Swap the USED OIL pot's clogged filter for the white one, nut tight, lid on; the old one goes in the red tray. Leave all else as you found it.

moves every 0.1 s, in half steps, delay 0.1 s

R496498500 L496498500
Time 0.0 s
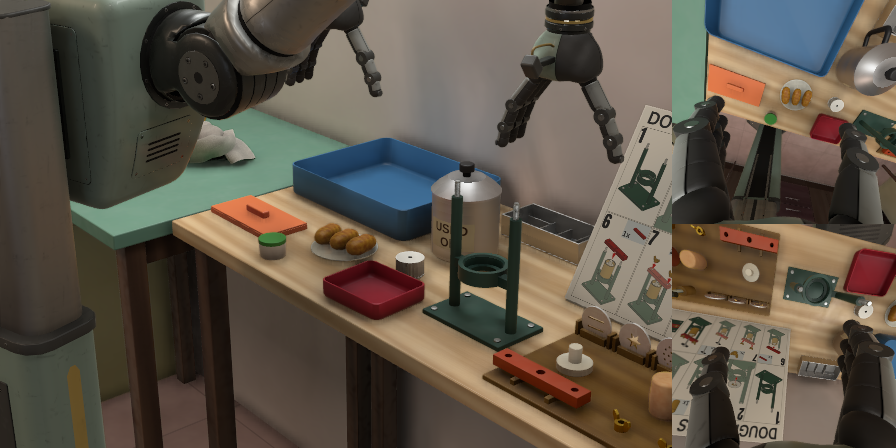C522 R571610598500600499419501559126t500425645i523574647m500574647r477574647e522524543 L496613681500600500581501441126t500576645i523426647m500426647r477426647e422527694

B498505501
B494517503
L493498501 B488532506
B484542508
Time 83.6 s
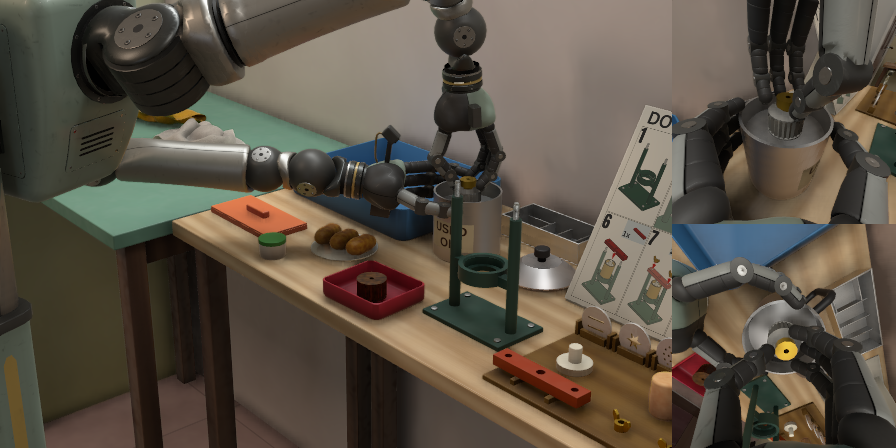C522 R547646662507600502596492527035t500476644i523519645m500529648r477519646e525551592 L544655662598512483483500401101t500562645i523448646m500443646r477444646e396644684

R496496498500476500500t500498500m500498499
R496498498501448498500m500497499
R498498499501420498500
R496498498500400500500m500498500r500501500
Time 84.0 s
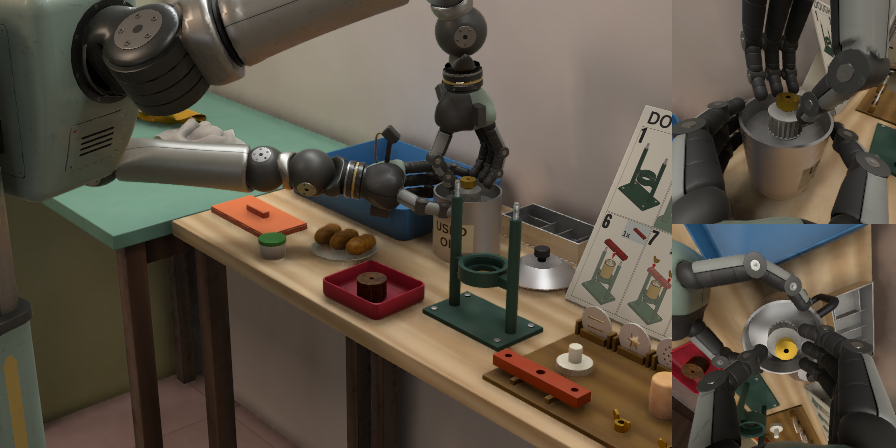C522 R547646662507600504585492551038t500472645i523525646m500528646r477525646e524550591 L544655662598512483483500401101t500562645i523448646m500443646r477444646e396644684

R496496498500392500500
R498498499501388498500
R498498499501388498500
R498498499498386499500
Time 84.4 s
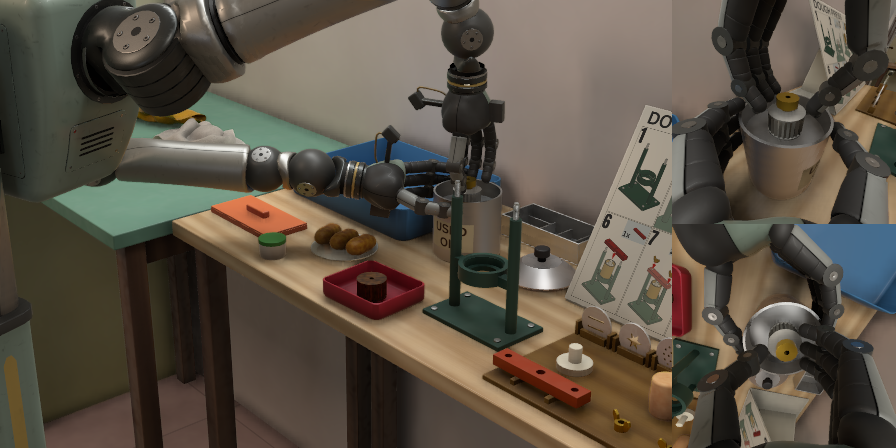C522 R547646662502600508522492597036t500472645i523525646m500526647r477526646e523546590 L544655662598512483483500401101t500562645i523448646m500443646r477444646e396644684

R498496499498386499500
R498498499500388500500
R498498499501386498500
R497498501501386498500
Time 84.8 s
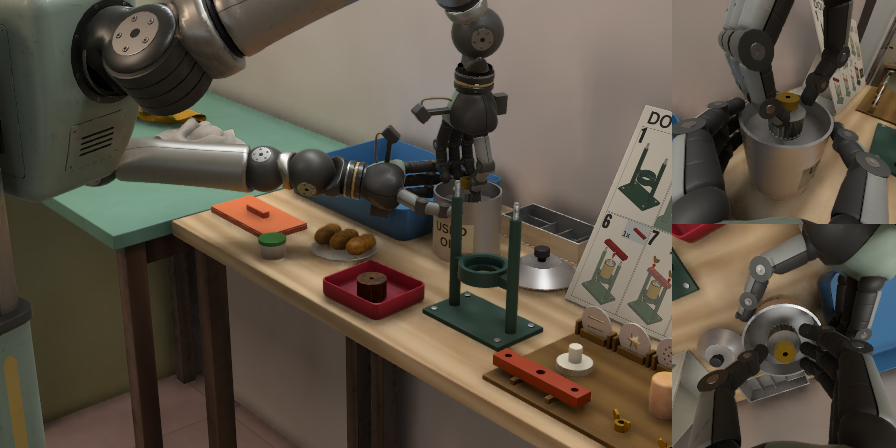C522 R547646662496600506442493581036t500472645i523525646m500526647r477526646e520541595 L544655662598512483483500401101t500562645i523448646m500443646r477444646e396644684

R497496501500386500500
R497496501500386500500e489492537
R497498501501388498500e496504528
R498498499501388498500e501512523
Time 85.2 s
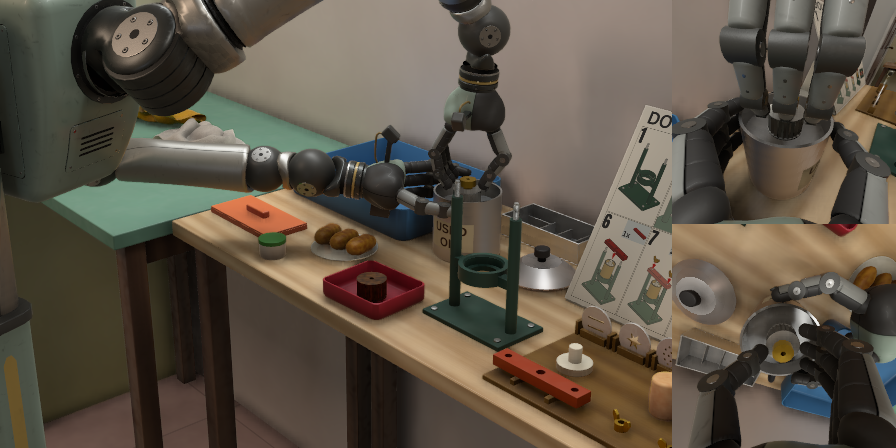C522 R547646662493600501401493510036t500472645i523525646m500526647r477526646e518539601 L543655662598512483483500401101t500562645i523448646m500443646r477444646e396644684

R497498501500388500500e501512523
R496498500500386500500e501510523
R496498500501388498500e498504520
R496498500501388498500e499504515
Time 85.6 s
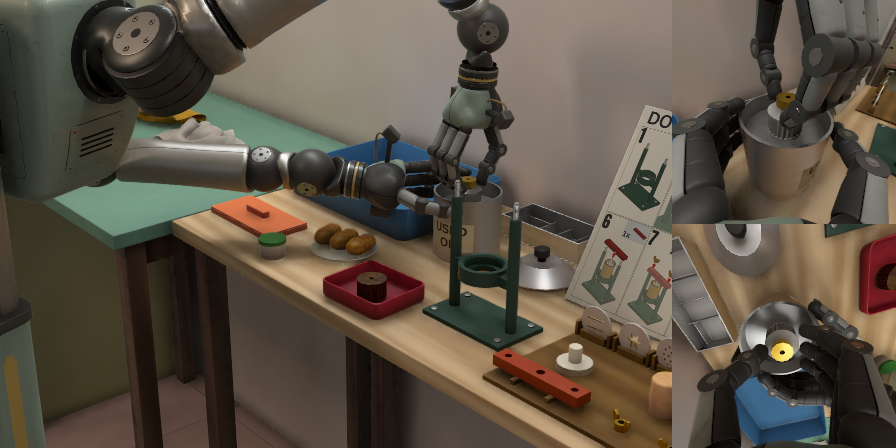C522 R547646662494600495426492433036t500472645i523525646m500526647r477526646e518540605 L544655662598512483483500401101t500562645i523448646m500443646r477444646e396644684

R496496500501388498500e500506512
R496498500501388498500e502506505
R496498500501388498500e501502503
R494498499499386497500e500500500
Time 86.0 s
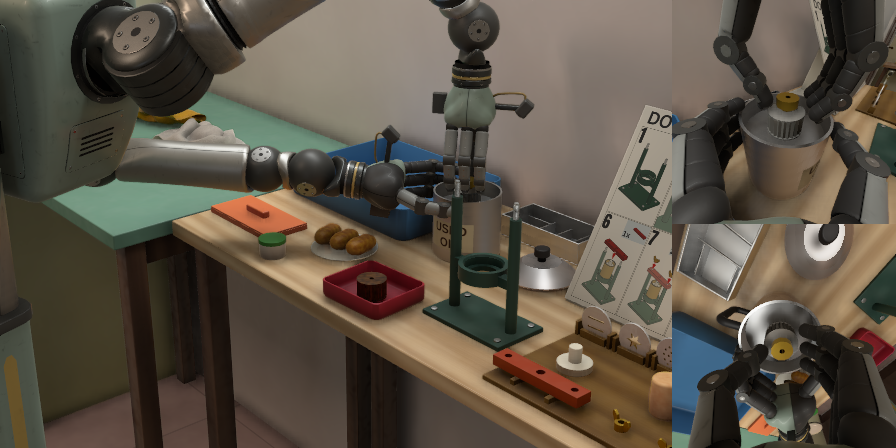C522 R547646662500600493501493400036t500472645i523525646m500526647r477526646e518540605 L544655662598512483483500401101t500562645i523448646m500443646r477444646e396644684

R494496499498388499500e503502495
R496496498500386500500e500498491
R496498498500388500500
R496498498501390498500m500499500r500499500e491484495
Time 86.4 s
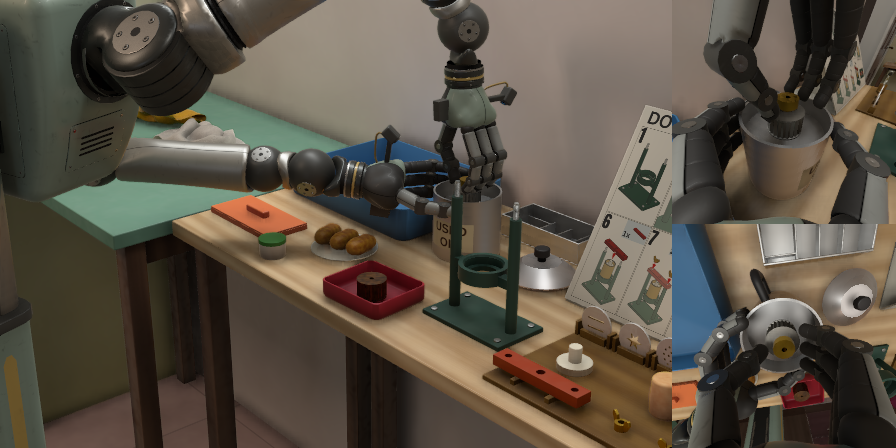C522 R547646662506600495575492434036t500472645i523525646m500526647r477526646e517538603 L544655662598512483483500401101t500562645i523448646m500443646r477444646e396644684

R496496500501406498500t500504500i500496500m500495500r500496500
R495498497500426500500t500508500i500493500m500492500r500492500
R496498498500456500500t500511500i500490500m500489500r500490500
Rt500511500i500489500m500489500r500489500
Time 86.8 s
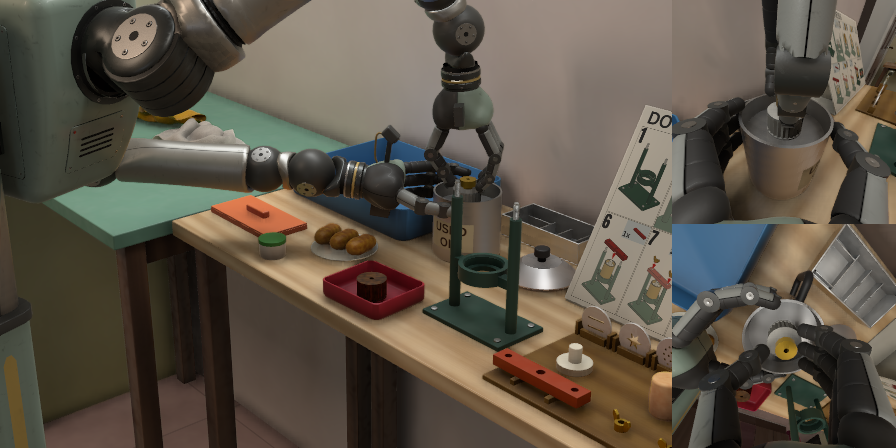C522 R547646662508600499599492492027t500477645i523521646m500521647r477521646e516535601 L544655662598512483483500401101t500562645i523448646m500443646r477444646e396644684

Rt500501499i500501500m500499499r500501500
R496498500500500500500t500504497i500501499m500497498r500501499
R496498500500504500500t500511494i500499498m500493496r500499498
R496498500500526500500t500513494i500496498m500491496r500495497
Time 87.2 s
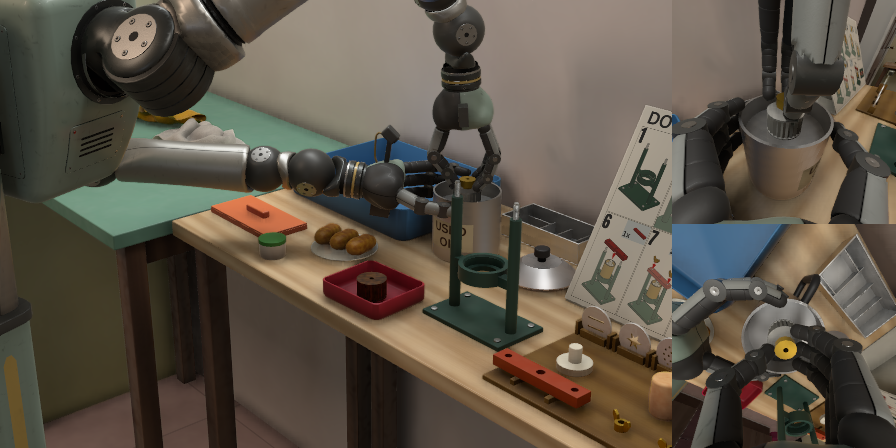C522 R547646662508600499600492494021t500481644i523517646m500520647r477517646e516535602 L543655663598512483483500401101t500562645i523448646m500443646r477444646e396644684

R493496501500554500500t500513495i500493498m500487496r500493498
R494496503500584500500i500495499
R498498504500608500500t500506498i500499500m500487497r500499500e516530513
R501496503500618500500t500506498m500486496
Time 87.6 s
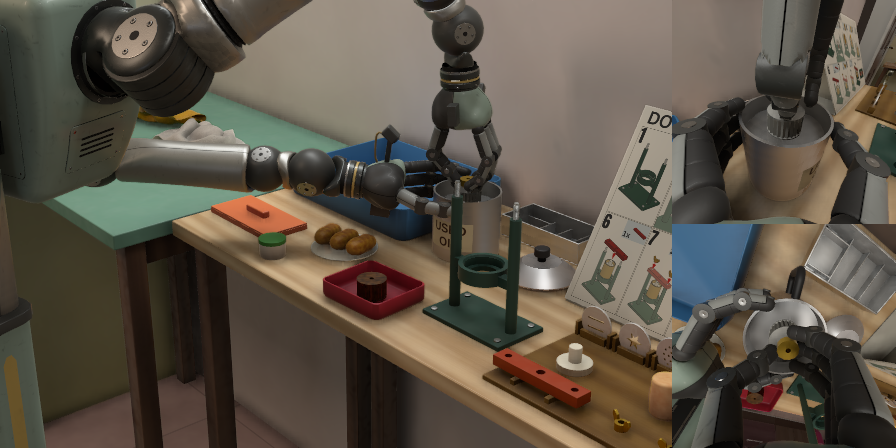C522 R546646663507600496585492449019t500485642i523511644m500522647r477511644e518538603 L543654662598512483483500401101t500562645i523448646m500443646r477444646e396644684

R502498501500618500500t500508497i500500501m500485496r500500501
R502498501500620500500t500511496i500498500r500498500
R501496498500622500500e514534503
R502496496500620500500t500513495i500497499m500484495r500497499
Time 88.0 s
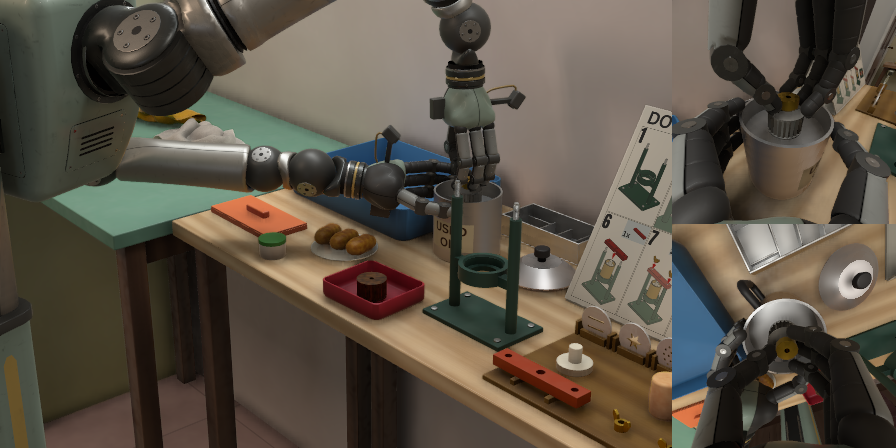C522 R547646663502600492514492401019t500484643i523511644m500521647r477510644e520544604 L544655662598512483483500402101t500562645i523448646m500444646r477445646e396644684

R502498496500618500500
R502498496500618500500 Lm500502500
R500498496502620501500e508514489
R498498495500620500500i500499500r500499500e505506487
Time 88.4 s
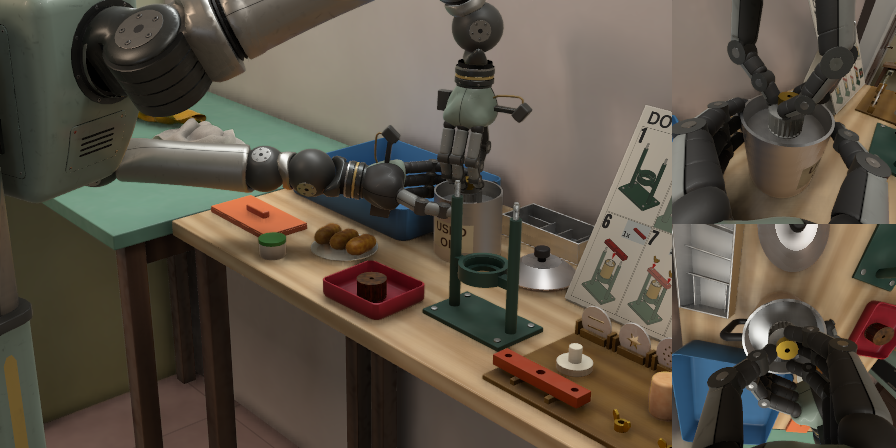C522 R548646663495600494432493427019t500484643i523509644m500521647r477508643e523549601 L544655662598512483483500402100t500563645i523448646m500445646r477445646e396644684

R497498494500618500500m500483495
R497498494500618500500
R497498494502614501500e506508476
R494498494500614500500
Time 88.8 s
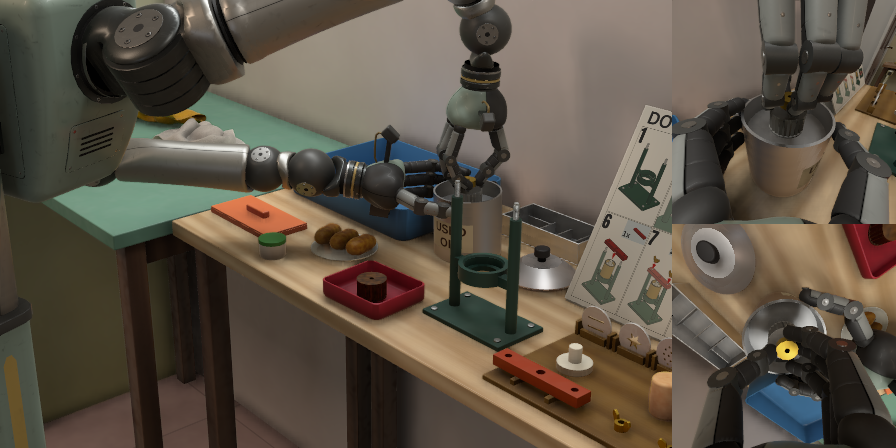C522 R548646662493600500400493506019t500484643i523508644m500521647r477508643e524551595 L543655662598512483483500402100t500563644i523448646m500445646r477446646e396644684

R491498495500616500500
R491500495502616501500e506512476
R491500495502616501500
R490498497499604502500e499496490
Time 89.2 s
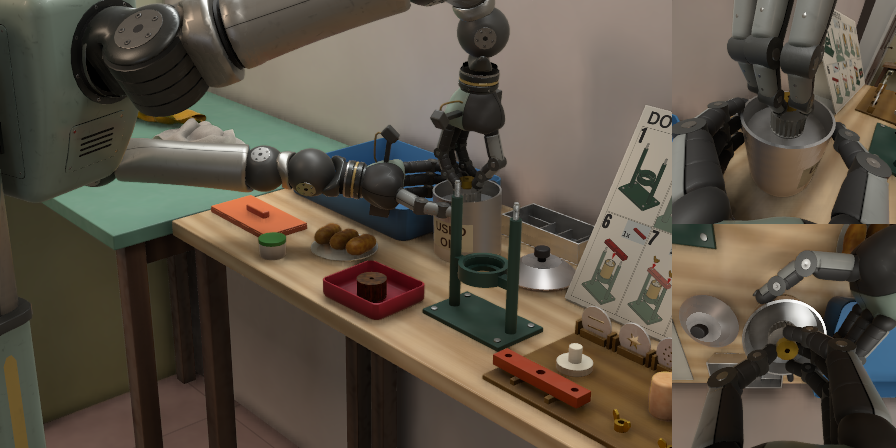C522 R548646662496600506440493580019t500485643i523508644m500521647r477507643e525553589 L543655662598512483483500402100t500563644i523448646m500445646r477446646e395644684

R491498500499592502500e493482501
R491498500500586500500e496488500
R491498500500586500500e500498500
R491498500500584500500e499494506
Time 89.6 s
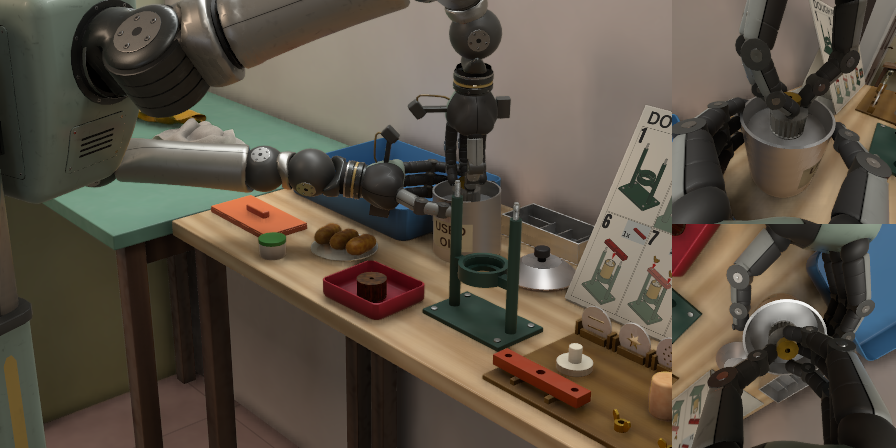C522 R547646661501600507506493600019t500485643i523508644m500521647r477507643e525551588 L543655663598512483483500401101t500563644i523448646m500445646r477446646e396644684

R493498501500586500500t500512496i500499500m500481494r500499500e498494512
R492498502500584500500
R492498502500584500500e497494514
R492498502500580500500
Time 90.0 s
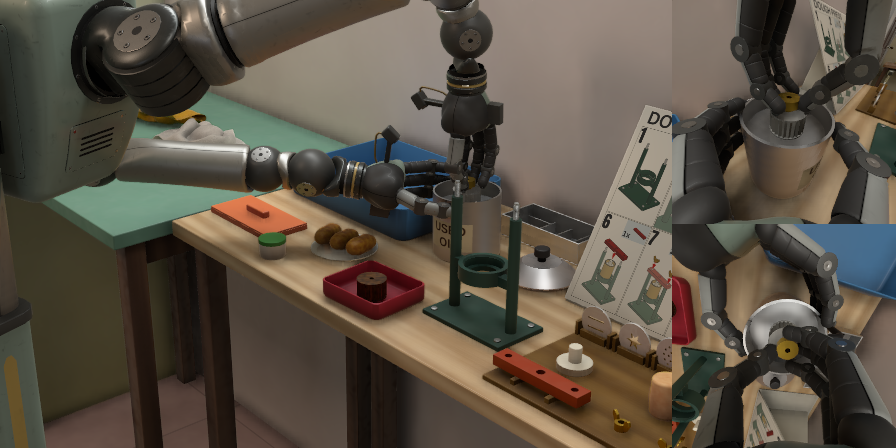C522 R547647661505600506564492576019t500485644i523507644m500521648r477507643e524550589 L543655663598512483483500401101t500563645i523448646m500444646r477445646e396644684

R492496502500574500500
R494498503500562500500t500513495i500499500m500480493r500499500
R496498503500548500500t500512496m500481494
R499496502500530500500t500505498m500491498
